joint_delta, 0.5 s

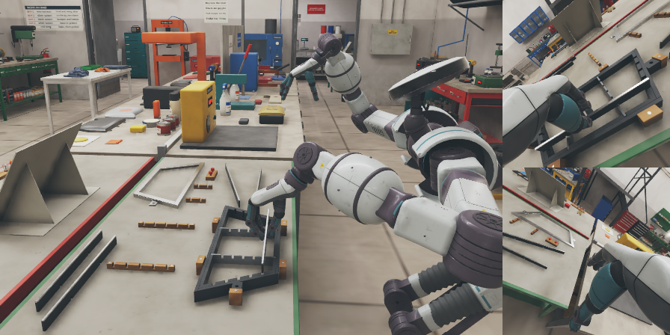R joints 106 70 -18 116 -98 112 -147, 582 -445 1196, 0 0 -100, 100 0 0, 119, tips 21 -14 152, 30 130 154, 6 130 155. L joints 116 86 -70 133 66 -74 53, 611 383 942, 2 2 -100, -100 -7 -2, 0, tips 21 -49 154, 34 -69 154, 9 -69 155. Torso joints 291. Base. Camera 468 1476 1489, 16 -94 -31, -99 -17 0

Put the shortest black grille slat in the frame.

Rt500500500i500500500 L487502494502485513506500t502485495i498508497m498508496 B500500500
